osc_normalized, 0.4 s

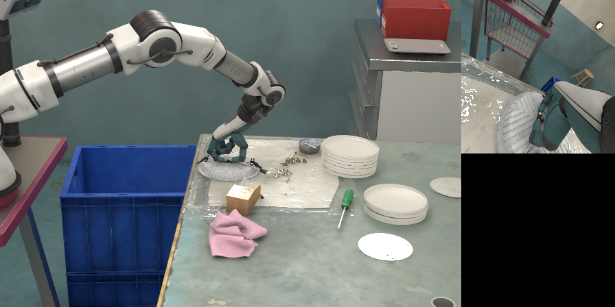R 792 289 22, 8 -3 -100, -98 20 -8, 9, tips 17 29 106, 18 63 108, 7 44 68, -10 41 60. Camera 893 -1575 869, -5 91 -40, 100 6 2

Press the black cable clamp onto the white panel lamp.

[-0.009, -0.001, -0.002, -0.010, 0.018, 0.031, 0.87, 0.000, 0.000, 0.000, 0.000, 0.000, 0.000, 0.000, 0.000, 0.000, 0.000, 0.000, 0.000]
